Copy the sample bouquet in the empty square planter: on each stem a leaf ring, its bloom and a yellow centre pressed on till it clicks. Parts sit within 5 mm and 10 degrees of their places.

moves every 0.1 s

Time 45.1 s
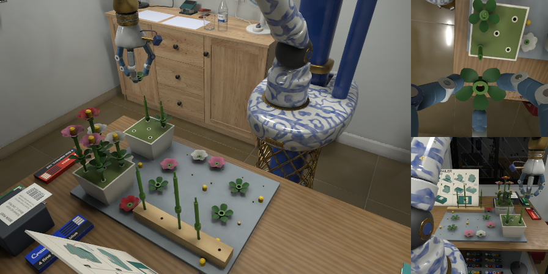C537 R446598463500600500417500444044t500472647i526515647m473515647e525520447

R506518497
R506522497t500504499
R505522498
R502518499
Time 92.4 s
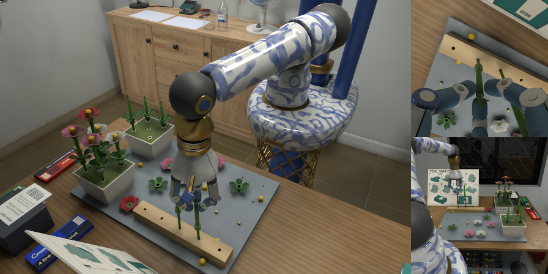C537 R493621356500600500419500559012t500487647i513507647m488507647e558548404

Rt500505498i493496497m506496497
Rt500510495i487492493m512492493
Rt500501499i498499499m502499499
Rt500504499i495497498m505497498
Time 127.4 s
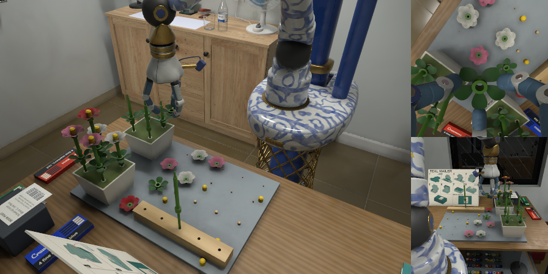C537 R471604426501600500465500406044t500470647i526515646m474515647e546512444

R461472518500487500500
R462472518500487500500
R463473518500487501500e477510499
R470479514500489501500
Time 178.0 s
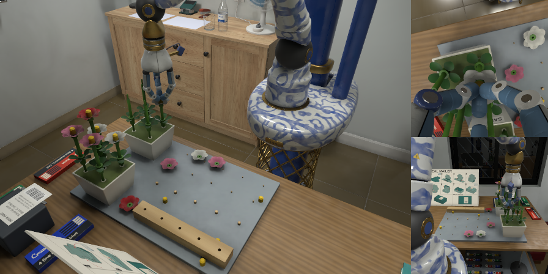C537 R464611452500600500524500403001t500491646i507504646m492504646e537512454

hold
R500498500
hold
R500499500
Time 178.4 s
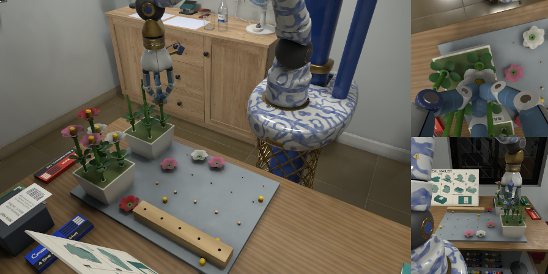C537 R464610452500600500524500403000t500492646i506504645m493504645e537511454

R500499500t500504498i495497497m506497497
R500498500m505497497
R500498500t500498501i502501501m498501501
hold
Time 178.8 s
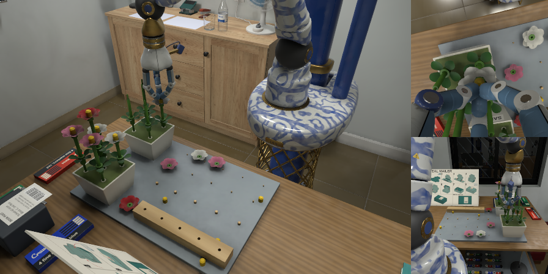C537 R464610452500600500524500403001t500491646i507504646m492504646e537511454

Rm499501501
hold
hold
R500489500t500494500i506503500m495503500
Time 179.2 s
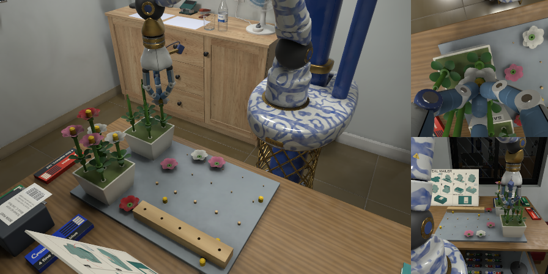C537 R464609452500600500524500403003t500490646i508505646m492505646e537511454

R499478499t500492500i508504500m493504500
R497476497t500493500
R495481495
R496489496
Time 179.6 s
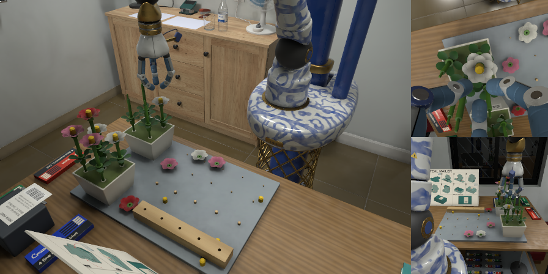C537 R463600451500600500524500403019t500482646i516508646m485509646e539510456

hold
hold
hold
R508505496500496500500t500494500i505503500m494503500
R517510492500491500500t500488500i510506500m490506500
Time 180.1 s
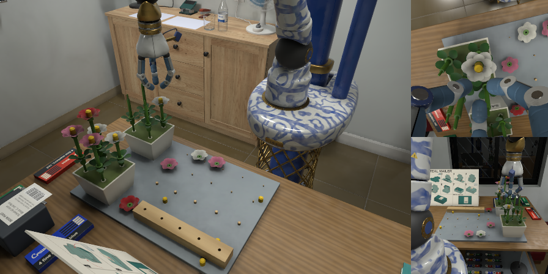C537 R464600450500600500526500404022t500481646i517509646m484509646e540510456

R525515488500487500500t500484500i514508500m486508500
R531519485500484500500t500483500i515509500m484509500
R534520483500482500500t500486500i513508500m487508500
R534521483500482500500t500492500
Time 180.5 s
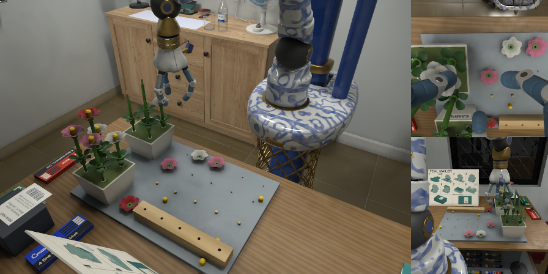C537 R477608443500600500548500412060t500461647i533519646m467519647e547507460

R533525483500482500500
R532531484500483499500
R527538488500486499500
R519544491500490500500e491508478
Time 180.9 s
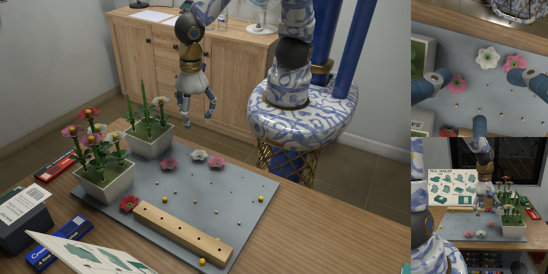C537 R490622437500600500569500427069t500458647i537521646m464521646e548507458

R511548494500494500500
R504547498
R500539501499500500500
R499527501
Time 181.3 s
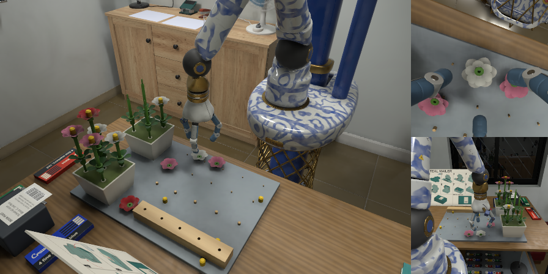C537 R493642435500600501573500431069t500458647i537521646m464521646e539513447

R500513501
R500504500
R500500500
hold
hold
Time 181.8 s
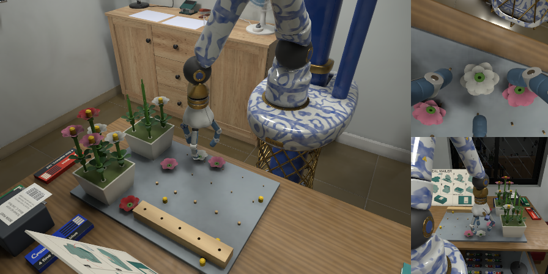C537 R493646435500600500572500431069t500458647i537521646m464521646e536515446

hold
R500502500500497500500t500505500i496498500m504497500
R500505500500495500500
R500510500500493500500t500505500m504497500
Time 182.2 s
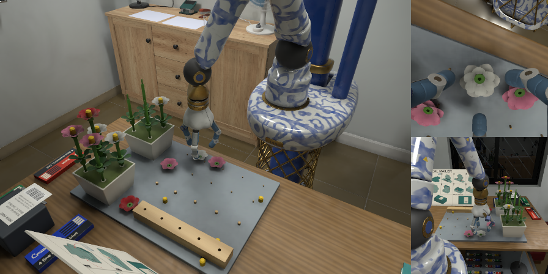C537 R493647435500600500576500435061t500462647i534520646m466519647e535515445

R500514500500492500500t500505500i496498500m504498500
R500515500500495500500t500505500m504498500
R500513501t500505500i496498500m504498500
R500508500t500505500i497498500m504498500
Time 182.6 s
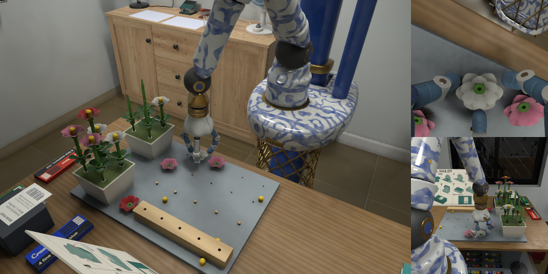C537 R493654436500600500580500440051t500468647i530518646m471517647e530519444

Rt500505500i497498500m504498500
Rt500505500i497498500m504498500
Rt500505500i497498500m504497500
Rt500501500i497498501m500499500
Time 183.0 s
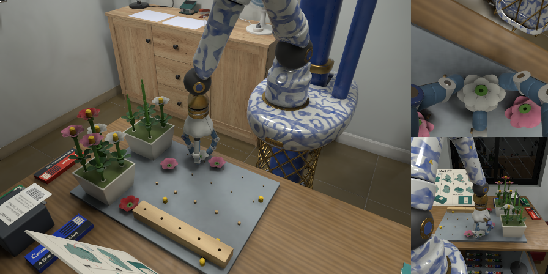C537 R493654436500600500580500440044t500472647i528516646m474516647e530519444

Rt500503499i498499500m503498499
Rt500504498i497498499m505497498
hold
R500498500m504497499
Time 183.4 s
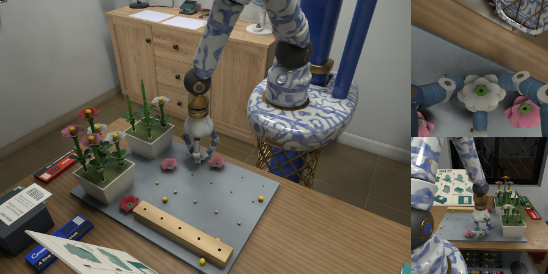C537 R493654436500600500580500440044t500473646i527516647m474516646e530519444

R500486500t500503499m503497499
R500473500i498499499
R500460501t500502499m502497499
R499451500m502498499e534479520
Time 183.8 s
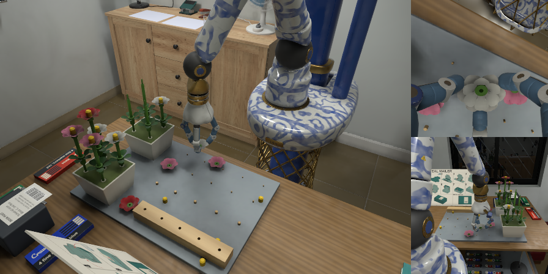C537 R493640436500600500580500440044t500472646i527516646m474516647e538513448

R498446501e533481524
R495446503t500502500i499499500
R488448506501501500500
R481452509501502500500
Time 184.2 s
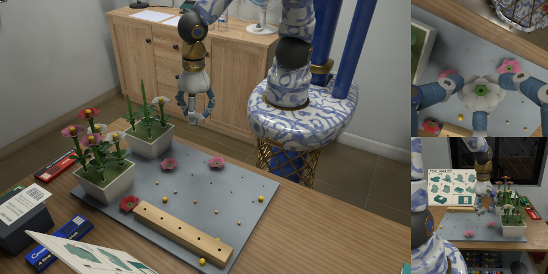C537 R490617437499600500579500439044t500472647i528516646m474516646e550506460

R473457513501503499500
R466461517500504499500
R463465519500504499500
R462468520501504500500
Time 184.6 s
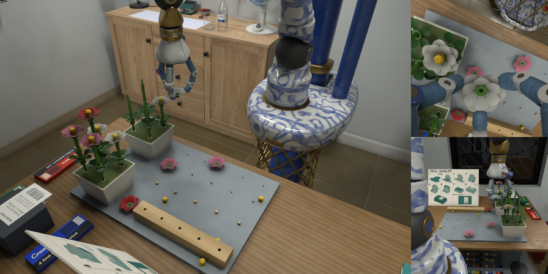C537 R477602444500600499576499435044t500472647i528516646m474516646e549506463

R460469520501504500500
R462470519500504500500
R466475517500504500500
R471480516501503500500
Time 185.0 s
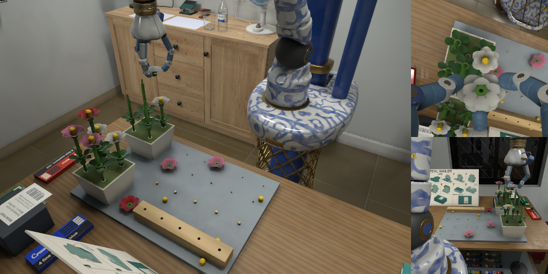C537 R460588453501600500572499430044t500472647i528516646m474516646e540509460

R472486515501503500500
R473494514500503501500
R480511510
R489527505500501500500e487508492
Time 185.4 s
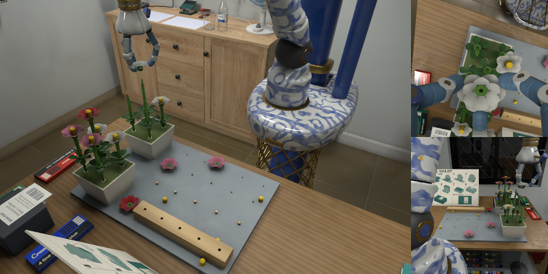C537 R450589458500600500570500428044t500472647i528516646m474516646e531513458

R496530502e492506492
R499526500
R501515500
hold
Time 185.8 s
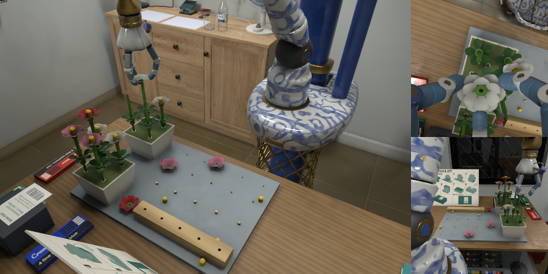C537 R449598458501600500569500428044t500472647i528516646m474516646e528515456

R500500500
hold
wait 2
R501506504
R501513507
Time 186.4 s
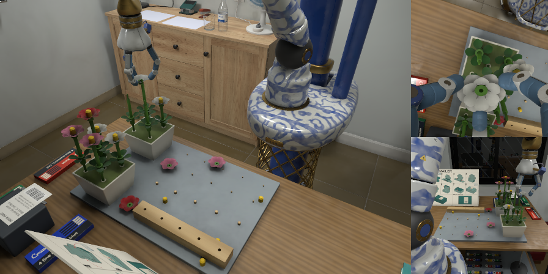C537 R450599459501600500569500428044t500472647i528516646m474516646e528515456

R501518508
R501520507
R500518505
R500514502
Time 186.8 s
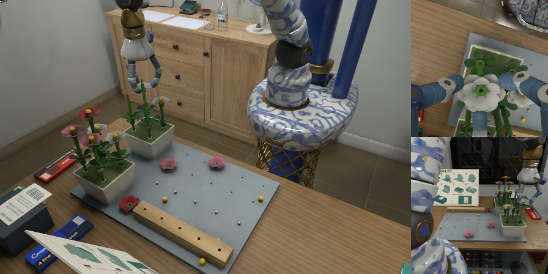C537 R450607462501600500569500428044t500472647i528516646m474516646e526516456

R501507500
hold
hold
hold
R499500500
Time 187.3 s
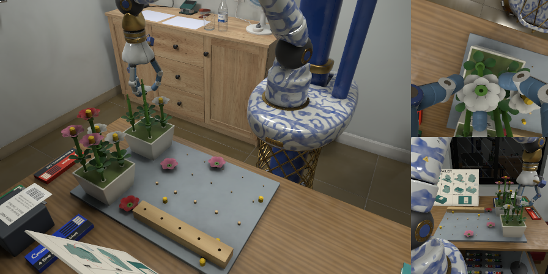C537 R450609462500600500569500428044t500472647i528516646m474516646e525517456

R499501499
R500503498
R500503498
R500502499
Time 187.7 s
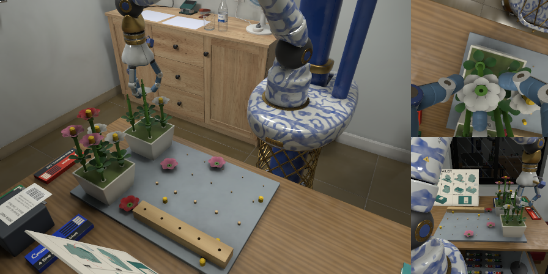C537 R450610461500600500569500428044t500472647i528516646m474516646e525517455

R500502499
R500504500
R500504500
R500504501
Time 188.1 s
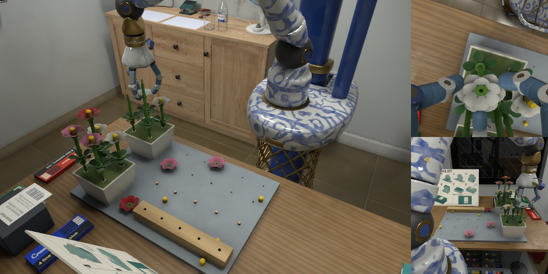C537 R450612461500600500569500428044t500472647i528516646m474516646e524517455

R500504501
R500505501
R500505500
R500503500
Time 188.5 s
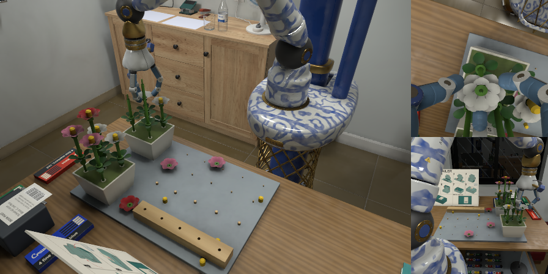C537 R450614461501600500569500428044t500472647i528516646m474516646e523518455

hold
hold
Rm501499500
R500499500t500501500i499500500
Rt500499500i501500500m499500500
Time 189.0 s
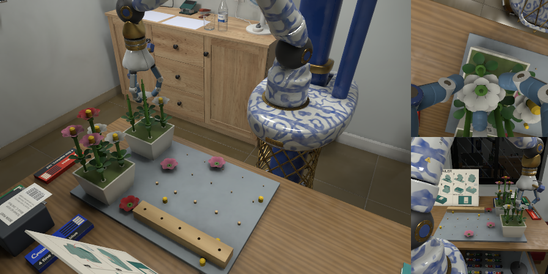C537 R450614461500600500569500428045t500472647i528516646m473516647e523518455

Rt500498500i501501500m499501500
Rt500498500i502501500m498501500
Rt500497500i503502500m498501500
Rt500495500m498501500
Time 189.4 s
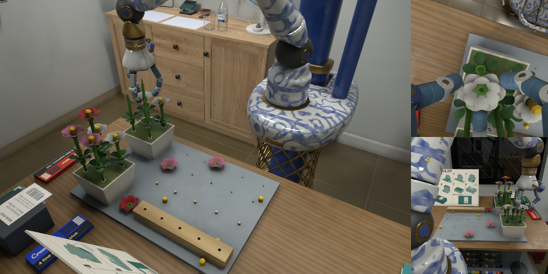C537 R450614461500600500569500428049t500469647i530517647m472517647e524518455

R500498500i501500500
R500487500i499499500
R501473500
R501460500
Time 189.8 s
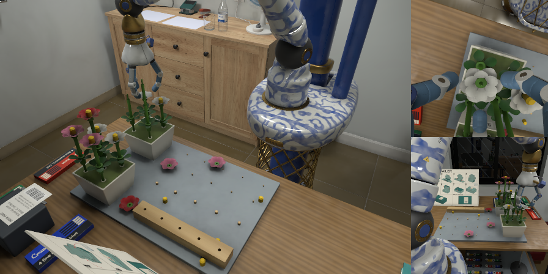C537 R450608461500600500569500428053t500465647i530517647m471517647e526516456

R500450500e512492504
R500449499
R503452496
R512462491
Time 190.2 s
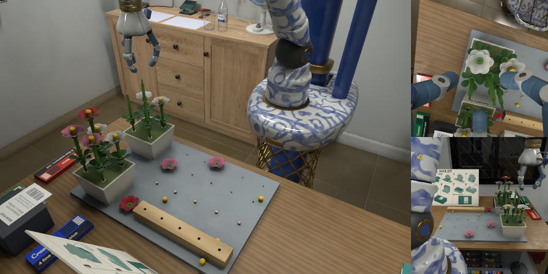C537 R450586460500600500569500428053t500465647i530517647m471517647e531513458

R522475483
R528495477
R531514475
R533524473
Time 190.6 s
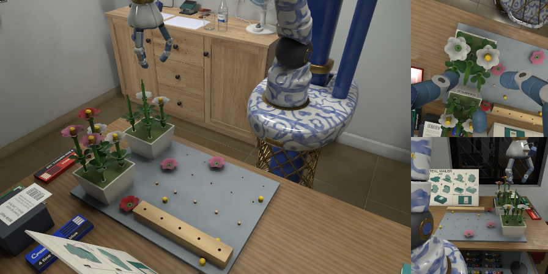C537 R462583451500600500569500428053t500465647i530517647m471517647e542508461

R535528472
R535529472
R535530472
R535529472
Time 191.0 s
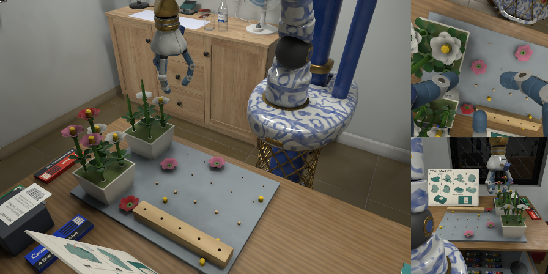C537 R477596439500600500569500428053t500465647i530517647m471517647e549505462

R535529473
R535529473499500500500
R535529472
R535529472
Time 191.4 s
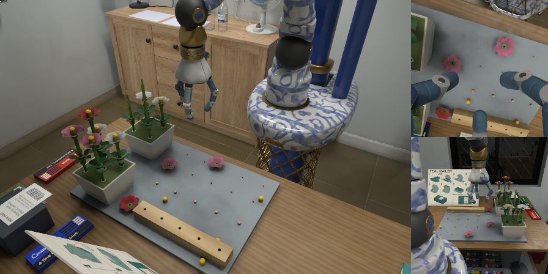C537 R493609426500600500569500428053t500465647i530517647m471517647e553505461

R535529472
R534529473
R535529473e505505480
R535529472e506507477
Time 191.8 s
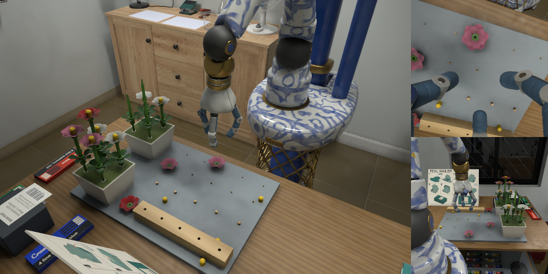C537 R508623414500600501569500428053t500465647i530517647m471518647e555507454

R535529472e505508476
R535529473e505509474
R535529472
R535529472
